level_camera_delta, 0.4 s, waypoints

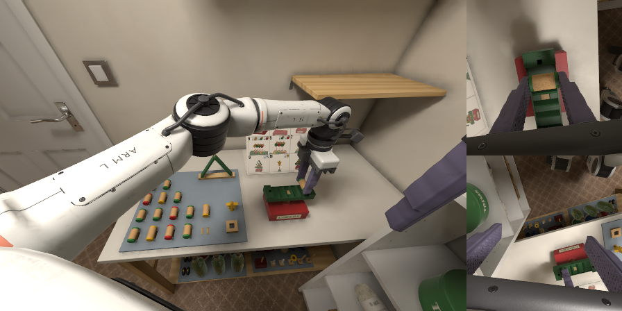R 271 185 71, 0 100 0, -94 0 35, 128. L 241 421 337, 5 100 -1, 8 -1 -100, 43. Base. Head 20 41. Camera 569, 0 65 76, 100 0 0

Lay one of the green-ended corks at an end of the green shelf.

R500500500500500500500 L505506504501500499488 B500500500
